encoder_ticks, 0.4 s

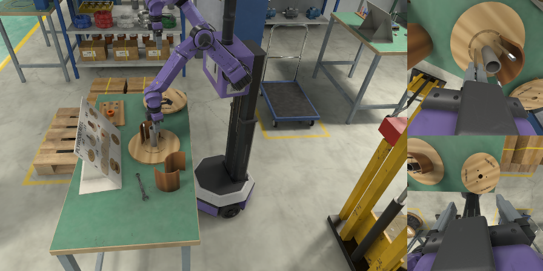R joints 150 37 64 103 98 118 -163, 403 -136 1297, 0 0 -100, 0 -100 0, 94. L joints 144 -7 -5 104 26 -48 13, 503 250 1014, 0 0 -100, 20 -98 0, 8. Torso joints 828. Base. Camera 656 1408 1981, -25 -71 -66, -95 30 3
3760,2472,2774,3217,3162,3385,194,94,3681,1970,1987,3229,2344,1505,2201,8,828,0,0,2048

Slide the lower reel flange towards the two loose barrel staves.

3761,2472,2775,3218,3162,3385,196,94,3707,1990,1970,3275,2329,1526,2168,6,828,0,0,2048
